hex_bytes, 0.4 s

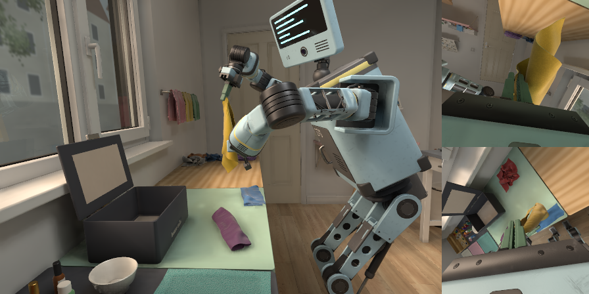R 16 -52 1179, -39 91 -14, 50 34 80, 2. L 76 156 1143, 3 14 99, -100 1 3, 7. Base. Camera 389, -1 14 99, 100 5 0

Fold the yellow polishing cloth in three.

800800800800800800FFF7FD85380B844800809FA5800800800
